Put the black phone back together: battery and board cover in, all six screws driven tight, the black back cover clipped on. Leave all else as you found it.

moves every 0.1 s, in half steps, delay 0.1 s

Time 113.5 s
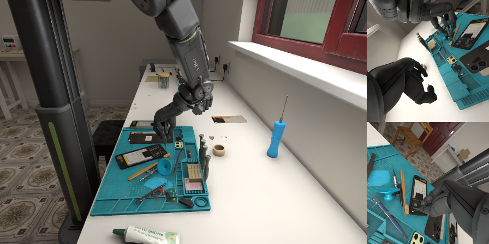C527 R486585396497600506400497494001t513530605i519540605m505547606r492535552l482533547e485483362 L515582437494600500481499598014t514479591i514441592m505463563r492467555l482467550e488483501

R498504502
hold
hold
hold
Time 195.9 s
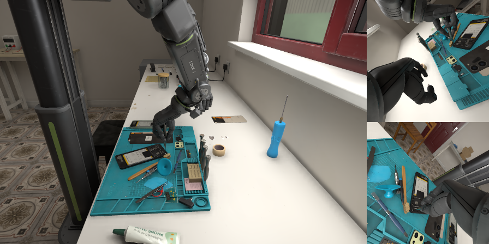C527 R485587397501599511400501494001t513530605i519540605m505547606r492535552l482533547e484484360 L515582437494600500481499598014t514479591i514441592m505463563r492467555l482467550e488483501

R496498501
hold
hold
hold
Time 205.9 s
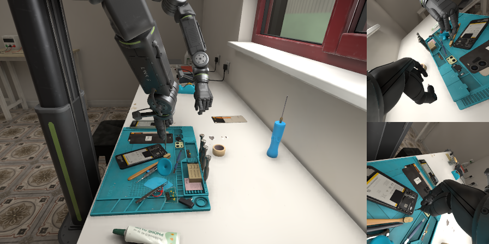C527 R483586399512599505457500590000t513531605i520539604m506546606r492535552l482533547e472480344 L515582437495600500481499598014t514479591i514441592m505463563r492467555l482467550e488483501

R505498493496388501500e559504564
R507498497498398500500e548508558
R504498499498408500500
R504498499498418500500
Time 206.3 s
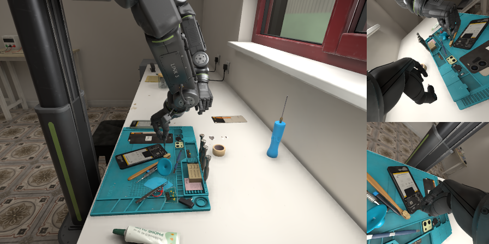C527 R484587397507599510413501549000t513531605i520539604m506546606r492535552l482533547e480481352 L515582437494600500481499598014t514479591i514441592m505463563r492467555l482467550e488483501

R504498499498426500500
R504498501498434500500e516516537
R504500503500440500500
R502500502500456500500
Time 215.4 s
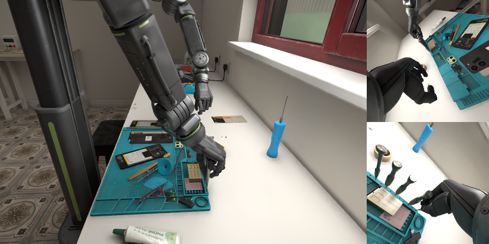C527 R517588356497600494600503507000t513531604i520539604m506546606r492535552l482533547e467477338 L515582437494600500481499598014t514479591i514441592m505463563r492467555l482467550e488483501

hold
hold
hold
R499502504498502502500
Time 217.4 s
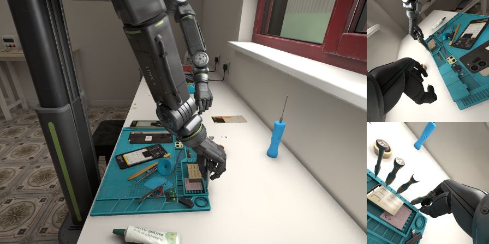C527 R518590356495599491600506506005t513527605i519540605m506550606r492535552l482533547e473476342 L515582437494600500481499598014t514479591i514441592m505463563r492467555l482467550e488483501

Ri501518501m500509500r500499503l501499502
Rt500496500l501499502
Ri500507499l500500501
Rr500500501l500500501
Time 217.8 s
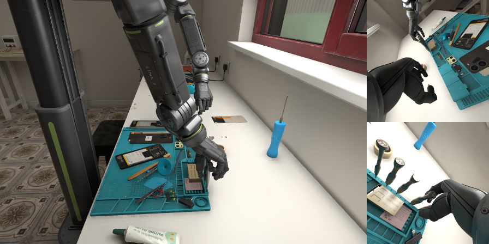C527 R518590356495599491600506506025t513520605i520557606m506558606r492534555l482532549e473476342 L515582437494600500481499598014t514479591i514441592m505463563r492467555l482467550e488483501

hold
Rl500500501
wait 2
Lt503499501i500497501m500500501
Lt521488502i499483506m499501513r500501504l500500501
Lt537472496i501460503m498476538r498493528l500501511
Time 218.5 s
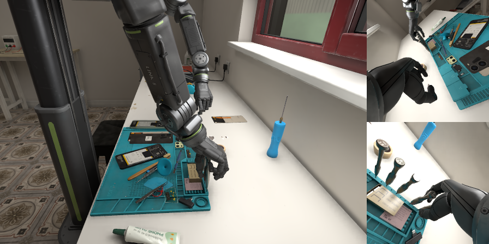C527 R518590356495599491600506506026t513520605i520559605m506558606r492534555l482533550e473476342 L515582437494600500481499598014t519478592i514437594m505464566r492467556l482467550e488483501

Lt538457484i503451494m498431537r495458545l494482534
Lt521450473i506456484m499414513r492421528l484446531
Lt498456472i507476487m500433489r492419500l484434513
Lt491473482i506489491m501470484r499448482l488446490
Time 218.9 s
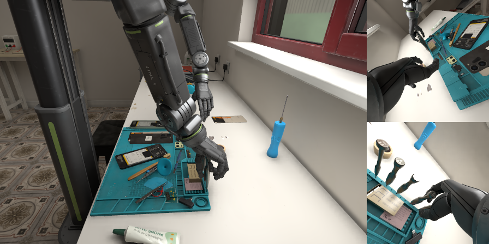C527 R518590356495599491600506506026t513520605i520559605m506558606r492534555l482533550e473476342 L515582437494600500481499598030t558426570i519383585m503384597r484398597l469423587e488483501

Lt494489493i504498498m500493494l496480490
Lt496501504i502506506m500520512r502504503l500494495
Lt494509511i502513512m500567510r503545518l503518510
Lt486515515i502522517m501587477r506582498l511553506
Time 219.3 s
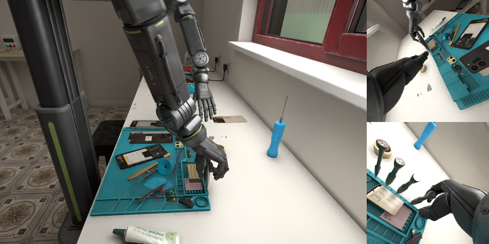C527 R518590356495599491600506506026t513520605i520559605m506558606r492534555l482533550e473476342 L515582437494600500481499598011t548417568i523386588m503401604r486392593l466404578e488483501

Lt481516511i502518512m501566454r506577463l515566480
Lt483511506m501527456r507545450l511548462
Lt490507504i500508503r503510464l506519465
Lt497503501r499501489l503501485
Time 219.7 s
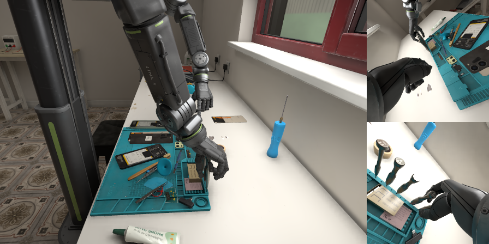C527 R518590356495599491600506506026t513520605i520559605m506558606r492534555l482533550e473476342 L515582437494600500481499598000t528433579i525404600m505467559r492469554l481469552e488483501

Lm500500495r500499495l501500495
R498490502500496500500 L493500503500496500500t500501499l501499497
R498476502500490500500 L485502506498490498500
R498452500500480500500 L474506510497480495500
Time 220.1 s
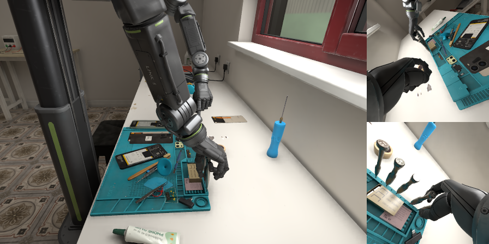C527 R518589356495599491600506508026t513520605i520559605m506558606r492534555l482533550e472475341 L515582437495600499479500598000t528434579i524408601m505467554r492468550l482469547e488482501

R498424500500470500500 L462510512493468493500
R498402500500462500500 L453514515493460491500
R496388499500456500500 L445516518492456489500
R478398499503454496500 L444516520492454489500
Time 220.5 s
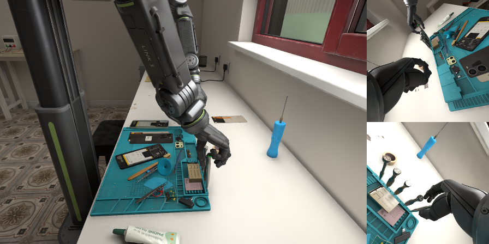C527 R518576356497599489596506526026t513520605i520559605m506558606r492534555l482533550e469464335 L509585439500600495461504592000t528435579i524408601m505467554r492468549l482469546e488483506

R448424498506454491500 L442516519492454489500
R419456497510460485500t500506500i500495500m500494500 L445516518491454491500e466546537
R405480497511464481500 L447514516493456491500e457554540
R403494501511470481500t500506500i500495500m500494500 L449514514493458491500e447562540
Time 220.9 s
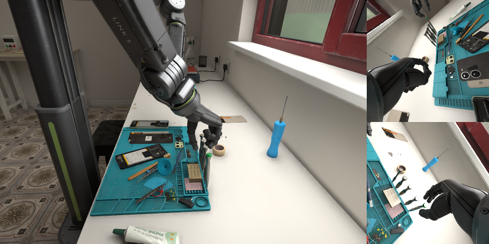C527 R508566356505600494588498548018t513524605i520555605m506554606r492534555l482533550e453460325 L500587441507599491439511579000t528435579i524408601m505467554r492468549l482469546e483489512

R415510525511476483500t500505500i500495500m500494500 L451516517493458491500e437568541
R428524559512480488500t500505500i500495500m500494500 L449518518492456489500e425574537
R442536588514484490500t500505500i500495500m500494500 L446520520492454489500e416576531
R446542601516486490500t500505500i500495500m500494500 L446518520492454489500e411574522
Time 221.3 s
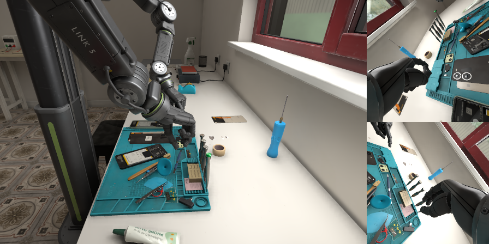C527 R497569363514599501581488558006t513530605i520550605m506548606r492534555l482533550e446464324 L492590444514598490423517561000t528435579i524408602m505467554r492468549l482469546e473500519

R445544603515486492500t500505500i500495500m500494500 L447516518492454489500e415564511
R445546603515488492500t500506500i500495500 L449516516494458489500e427554501
R447546603513488492500t500503499m499498499 L458512512495464491500
R447546603513488492500t501516494i498492497m499492496r500500499l501500499 L468510509495474493500
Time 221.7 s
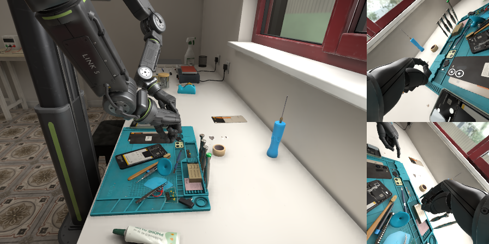C527 R489577380518598510576479562000t513535605i520544606m506543606r492534555l482533550e451473328 L485593446522597491412524541000t528435579i524408602m505467554r492468549l482469546e460510520

R449546603513486492500t503527486i496487494m498487492r500500498l501500498 L481506507
R450546597513486492500t505534480i495483491m498483489r500500497
R459548581511490494500t503524487i498488494m498489493l501500498
R468550560509492495500t502515493i501492497m499494497r500500498l501500498
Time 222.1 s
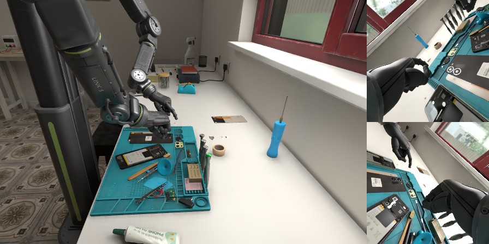C527 R482585395522596519570471565000t513540603i519543605m505540604r492534553l483533548e454485335 L483593447524597491410526535000t528435579i524408602m505467554r492468549l482469546e457512520

R480558535t500504498i500497499m499498499r500500498
R489562519t499499499i500499500m499501500r500500498l500500498
R497558508i500499500r500500498l500500498
R497546504r500501498l500501499
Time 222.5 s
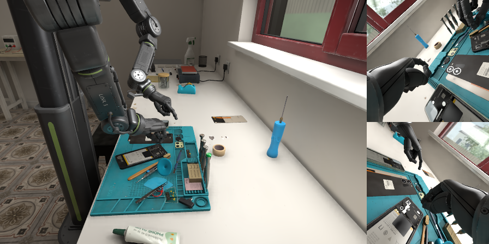C527 R479594400522595522568469566000t513537603i521544606m504541605r492534551l483533545e455494342 L483593447524597491410526535000t528435579i524408602m505467554r492468549l482469546e457512520

R500528502r500501499l500501500
hold
Rr500500501
R498500500
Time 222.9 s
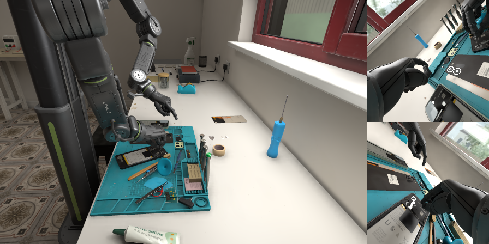C527 R479598400522595521569469566000t513537603i521544606m504541605r492534550l482534545e455496344 L483593447524597491410526535000t528435579i524408602m505467554r492468549l482469546e457512520

hold
Ri499498499
Rm500499500
Rl500500501
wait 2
R500504500
R500510500
R498514502
R498514502500502498500
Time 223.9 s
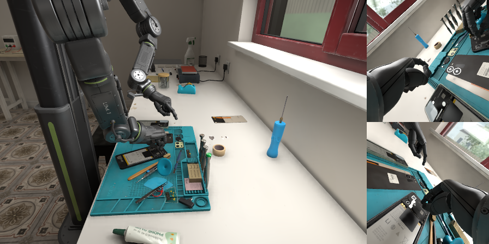C527 R480599400522595521569469566000t513537603i520543605m504541605r492534551l482534546e455497345 L483593447524597491410526535000t528435579i524408602m505467554r492468549l482469546e458512520

hold
hold
R498502502500500500500
R498500502
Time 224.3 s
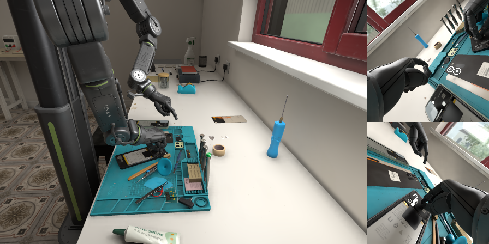C527 R480601400523595521569469565000t513537603i520543605m504541605r492534551l482534546e454498346 L483593447524597491410526535000t528435579i524408602m505467554r492468549l482469546e458512520

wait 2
R498502500
R498506500
R498510502
R500512502t501519491i497490495m500491494
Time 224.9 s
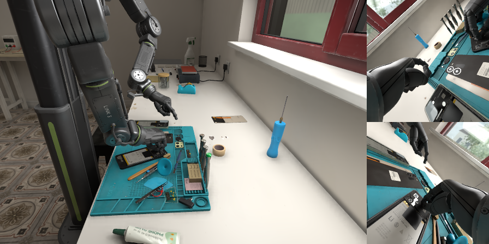C527 R479601400523595521569469566000t513538603i520544605m504541605r492534551l482534546e454498346 L483593447524597491410526535000t528435579i524408602m505467554r492468549l482469546e458512520

R500512502t504533479i494481490m499483488l500500499
Rt507540468i493477486m498478484r499501498l500501498
R496512501
Rt507535470r500500498l500501498
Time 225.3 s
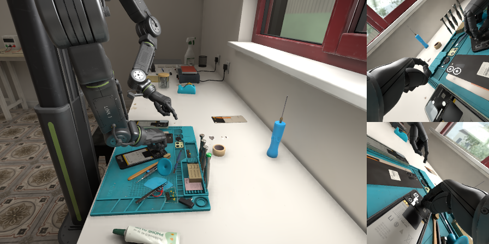C527 R480601400523595522569468565000t513546600i520541604m505539603r492535550l482534545e454499347 L483593447524597491410526535000t528435579i524408602m505467554r492468549l482469546e458512520

Rt506525477m499489491r500501498
Rt505515487m499496498l500500499
Rt505514488i494482489l500500499
Rt505515487
Rt504514488i495483489m499497497r500501499l500501499
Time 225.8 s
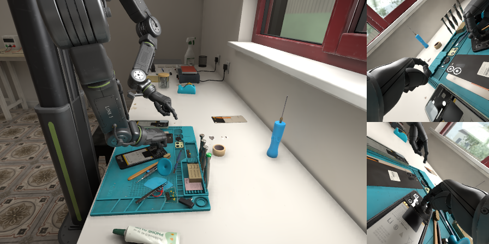C527 R480601400523595522569468565000t513560593i519539603m503527596r492536547l481535543e455499347 L483593447524597490410526535000t528435579i524408602m505467554r492468549l482469546e457512520

Rt502508494i497486492m499499499r500501498l500501498
R494512497t501502499i498490494m499502501
Rt499496504i500493496m500505504r500501498
Rt499489508i503497498m499508506l500501499 L500500498
R497512495t497482511i505502500m500512507r500501498 L501512496502498500500
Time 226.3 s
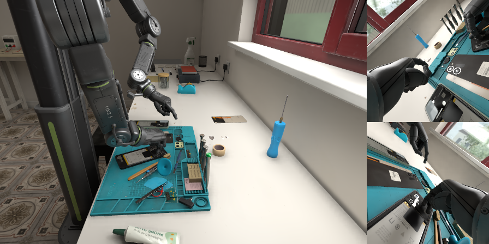C527 R480602400523595522569468565000t515558595i521538602m503529598r492537545l481536541e454499347 L483593447524597490410526535000t528435579i524408602m505467554r492468549l482469546e458512520

R494514497t495481509i502504501r500499502l501499502 L501524496
R494514499t497486506i502502501r500499503l501498503 L503536496
Rt498491502i501502501r500498505l501498505 L504542499
Rt499499501i500499501m498504504r500498505l501498504 L510542502
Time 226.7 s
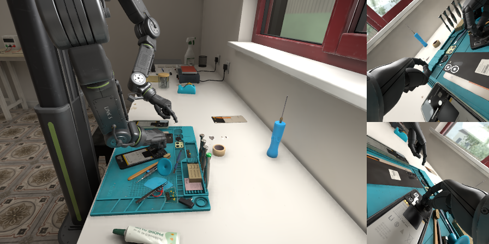C527 R480602400523595522569468565000t512547602i522540602m504533599r492536548l482535544e454499347 L483598447524597491410526534000t528435579i524408602m505467554r492468549l482469546e456513516

Rt501512493i498493498m499498500 L508540499e475516480
Rt504523484i496488496m498494497r500500501 L508534501e472516483
Rt501510493i497494498m499499500r500501499l500501499 L504528501e472516487
Rt502518485i495488495m498494496l500501500 L504522501e477512490
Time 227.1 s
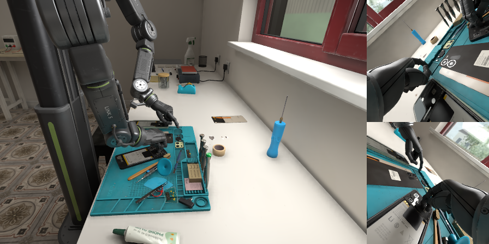C527 R479602400523595522569468565000t513553599i518539602m504531598r492535551l482533546e454499347 L485604447524597491410526534000t528435579i524408602m505467554r492468549l482469546e452516513

Ri497486493m499496497l500501499 L504518501e481510491
Rt502515489i496488495m499497498r499500499 L508514501
R498514498i497488494l500500499 L508508501
Rt502510493i498490495m499499499r500500498l500500498 L506504499
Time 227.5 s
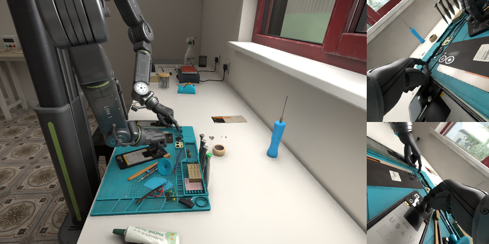C527 R479601400523595522569468565000t513554597i518538603m504530598r491535550l482534545e454499347 L486607447524597491410526534000t528434579i524408602m505467554r492468549l482469546e450517512

Rt500503499i500494496m500504501
Rt500499502i501496497m499505502r500501498 L504502501
Rt499498503i501497497m499506503r500501498l500501498
Rt499491505i501502501m498506504
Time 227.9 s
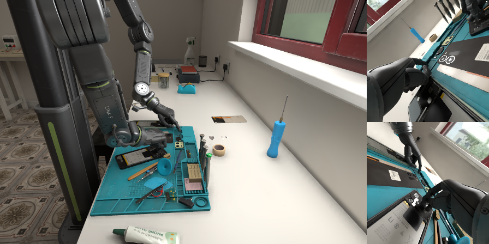C527 R480602400523595522569468565000t512553599i520536600m504534599r492536547l482535543e454499347 L486607447524597491410526534000t528434579i524408602m505467554r492468549l482469546e450517511

Rt499486505i502505502m499507504r500501498 Li500500501
Rr500500501l501500501 Lt499500501
Rt499489504r500499504l501499503 Li499500500
R498514500t499492503l501498504 Li499499500
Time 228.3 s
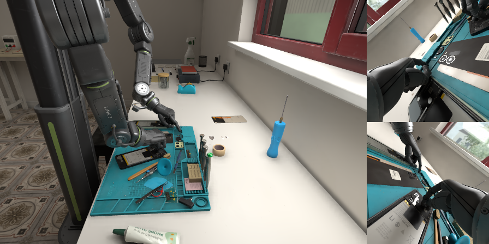C527 R480602400523595522569468565000t512548601i520538600m504535599r492536548l482535543e454499347 L486607447524597491410526534000t527434579i524408602m505467554r492468549l482469546e450517512

Rt498493503i502503502l500499503 Li499499499
Rt500502500i500499501m499501502r500499502 Lt500501501
Rt502517489i497493499m499494498
Rt505526478i496488495m499489494r500500499l500500499 L502500500
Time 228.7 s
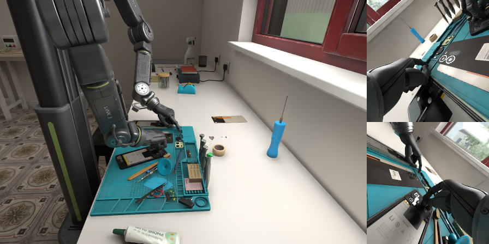C527 R480602400523595522569468565000t512551601i520537600m504535600r492534551l482534546e454499347 L486607447524597491410526534000t527434579i524408602m505467554r492468549l482469546e450517511

R496514499t502513490i497494499m499495498 L504500501t501501501
Rt504522478i495487493m498488492
R498514498t505521479i495485491m498490492r500501499l500501499
Rt503514489i497491496m499495497r500501499 L504500501i499499500
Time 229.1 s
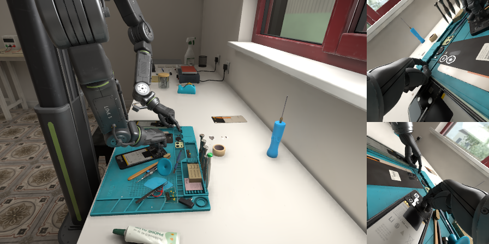C527 R480602400523595522569468565000t513558595i518535601m504530598r492535550l482534545e454499347 L487607447524597491410526534000t528434580i525409602m505467554r492468549l482469546e450517511

Rt505518484i495487493m499493495r500501498l500501499
Rt504516487i497487493m499494496l500501498
Rt502509495i499492495m499498499r499501498 L504502499t500500499
Rt500501501i500497497m499502501r499501498 Li499498499
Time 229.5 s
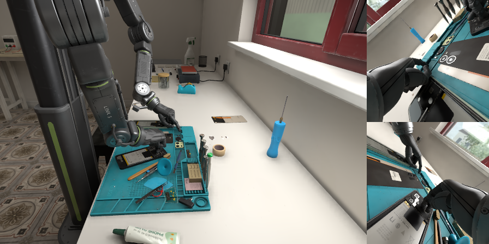C527 R479602400523595522569468565000t512557595i518535601m504529597r492536548l481535543e454499347 L487607447525597491410526535000t528435580i525409602m505467554r492468549l482469546e450517511

R500514498t499495505i503499499m499506503l500501498 L506500501
Rt498489506i504502500m499508504r500501498 L504496501i499497499
Rt495484507i504505502m498509504l500500499 L504494501
R496514499t497484505i504505502m498509504r500499503l501498503 L504492501i498496499
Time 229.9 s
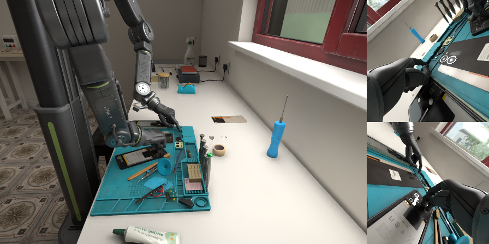C527 R480602400523595522569468565000t511551600i520537600m504533598r491537546l481536541e454499347 L487607447524597491410526535000t528435579i525411603m505467554r492468549l482469546e450517512

Rt498489504i503504502m498507504r500498505l501498504 L504492501i498494498
R498512502t499496501i502502502m499504503l501498504 L504490501
Rt502515491i498495499m498496499
Rt506528476i496487495m498489494
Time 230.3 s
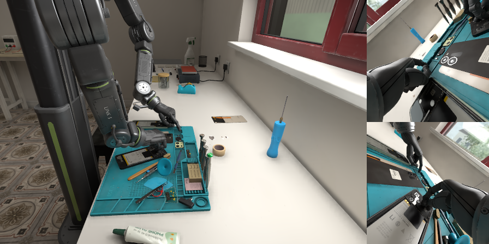C527 R480602400523595522569468565000t512550600i520537600m504535599r491535550l482534546e454499347 L487606447524597492410525535000t528435579i524413604m505467554r492468549l482469546e451517512

R498514502t505525479i496489496r500500498l500501499 Li498490496
Rt504526475i496486494m497488492
R498514498t505523477i496485492m498490493l500501498 Li498489495
Rt506523478r500501498 Li498490496
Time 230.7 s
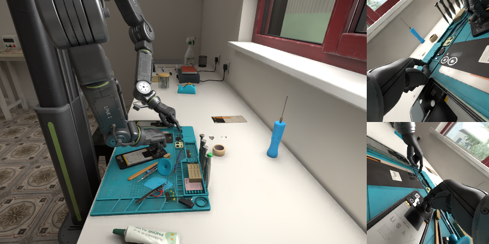C527 R479602400523595522569468565000t512555596i517535601m504530597r491535549l482535544e454499347 L487606447523597492410525535000t528435579i524412603m505467554r492468549l482469546e451517512

Rt506521481i497486492m499493495 Li498489496
R500514498t506521483m498493495 Li498487495
Rt504517487i498489493m498496496r500501498l500501498
Rt502510495i500493496m498499499
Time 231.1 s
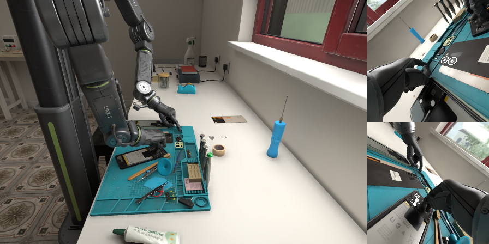C527 R479602400523595522569468565000t512555597i517535601m504530597r492536547l481535543e454499347 L487606447523597492410524535000t528435579i524412603m505467554r492468549l482469546e451517512

Rt500504500i501498498m499502501r500501498
Rt500500501i503499498m499506502r500501498l500501499 Li498487494
Rt498491504i505503500m498509504l500501499 L504492501i498486494
Rt496482506i504506502m498511504r500499501l501499501 L506490503
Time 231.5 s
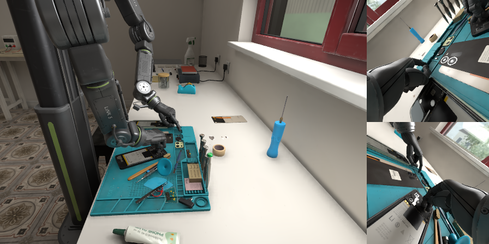C527 R480602400523595522569468565000t512555598i519536599m504534598r492537545l481536541e454499347 L487606447523597492410524535000t528435579i524412603m505467554r492468549l482469546e451517513

Rt498486506i504505502m498507504r500498504l501498503 L506488503i498484493
R498512502l501498504 L506488503
R498512502t501507497i501498500m499498500r500499504 Li499488494
R498514502t504522484i498491497m498490495r500500502 Li501503501
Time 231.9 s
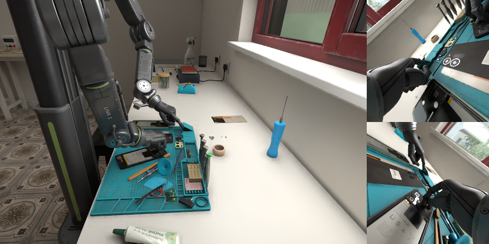C527 R480602400523595522569468565000t512550601i520537599m503537599r492535549l482534545e454499347 L488604447524597492410526534000t528435579i522397597m505467554r492468549l482469546e451516514

Rt507530471i496486494m498486491r500501500 Li502510504
Rt507525475m498487492r500501498l500501499 Li502509504
Rt506519481i498486494l500501498 Li501506503
Rt506518483i497486494m498491495r500501498
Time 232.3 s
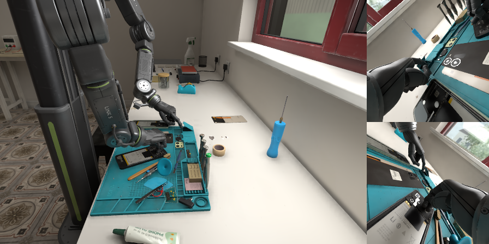C527 R480602401523595522569468565000t512559594i517534598m504531596r492536549l482535544e454499347 L488604448524597491410526534000t528435579i524406601m505467554r492468549l482469546e451516514

hold
R497514495t506519482 L500498498
Rt506517483i497488494m498493495r499500499l500500499 L504490499
R498514498t504512489i498492496m498496497r499501498l500501498 L511482498
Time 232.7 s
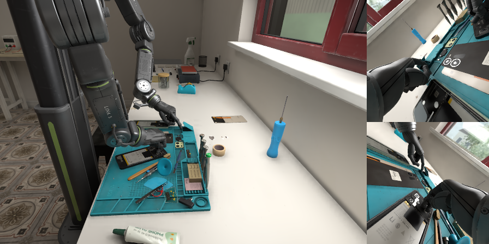C527 R479602400523595522569468565000t513558595i517534600m504530597r492536547l482535543e454499347 L488604447524597491410526534000t528435579i524407602m505467554r492468549l482469546e451516514

Rt502505495i499495499m498499499 L514474498
Rt500499500i501499500m499502500r500501498 L516472501
Rt499492505i503503502m498506503r500501498l500501499 L518472503
R500514500t497485509i504506503m498511506 L522474501
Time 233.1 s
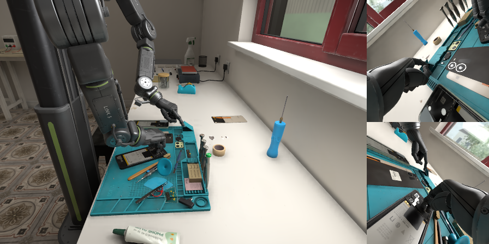C527 R480602400523595522569468565000t514556595i518534601m504531597r491537545l481536541e454499347 L490600447524597492410526534000t528435579i524407602m505467554r492468549l482469546e453515516

Rt496484510i504507503r500500501l500499501 L526476502
Rt498486508m497507503r500499503l501498503 L528480502
Rt498489505r500498504l501498504 L530482503
Rt498489504i505507503r500498504l501498504 L532486503
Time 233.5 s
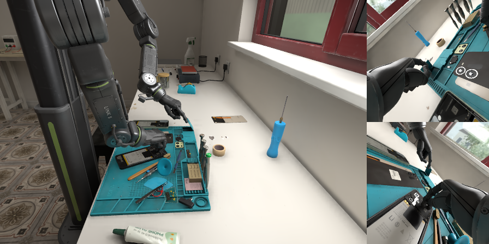C527 R480602400523595522569468565000t511549601i519535600m503538600r491536548l482535543e454499347 L495596448524597492410526534000t528435579i524407602m505467554r492468549l482469546e456513518

Rt498490503r500499503l501499503 L532488503
Rm499503502r500499503l501499502 L528492502
L524494502
R496512501t498492502m499503501r500500501 L516496502
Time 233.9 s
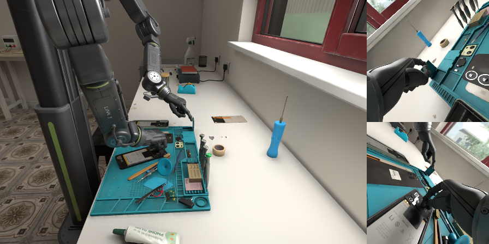C527 R480602400523595522569469565000t512548601i519535600m503538600r492534551l482533546e454499347 L499595448524597491410526534000t528435579i524407602m505467554r492468549l482469546e458512518

R496514501t498492503 L504494501
Rt497492503r500500499 L490488500
L477478502
L473466506e504490529
